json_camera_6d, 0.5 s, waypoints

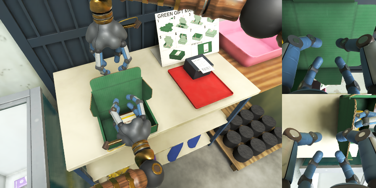R -111 -112 645, 1 62 78, -39 72 -57, 52, tips 0 -36 178, 36 0 179, 0 36 179, -36 0 179. L -71 42 682, -37 -73 58, -66 -24 -71, 52, tips 0 35 179, 36 0 179, 0 -36 179, -36 0 179. Base. Camera 1530, 0 -62 -78
{"right": {"position": [-0.111, -0.112, 0.645], "rotation": [0.921, 0.300, -0.249, -0.390, 0.723, -0.570], "gripper": 0.052, "thumb": [0.000, -0.036, 0.178], "index": [0.036, 0.000, 0.179], "middle": [0.000, 0.036, 0.179], "ring": [-0.036, 0.000, 0.179]}, "left": {"position": [-0.071, 0.042, 0.682], "rotation": [-0.657, 0.644, 0.391, -0.658, -0.237, -0.715], "gripper": 0.052, "thumb": [0.000, 0.035, 0.179], "index": [0.036, 0.000, 0.179], "middle": [0.000, -0.036, 0.179], "ring": [-0.036, 0.000, 0.179]}, "base": [0.000, 0.000, 0.000]}

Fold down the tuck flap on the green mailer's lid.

{"right": {"position": [-0.103, -0.097, 0.633], "rotation": [0.921, 0.323, -0.220, -0.391, 0.747, -0.538], "gripper": 0.052, "thumb": [0.000, -0.036, 0.179], "index": [0.036, 0.000, 0.179], "middle": [0.000, 0.036, 0.179], "ring": [-0.036, 0.001, 0.179]}, "left": {"position": [-0.071, 0.041, 0.684], "rotation": [-0.655, 0.646, 0.391, -0.659, -0.236, -0.714], "gripper": 0.052, "thumb": [0.000, 0.036, 0.179], "index": [0.036, 0.000, 0.179], "middle": [0.000, -0.036, 0.179], "ring": [-0.036, 0.000, 0.179]}, "base": [0.000, 0.000, 0.000]}
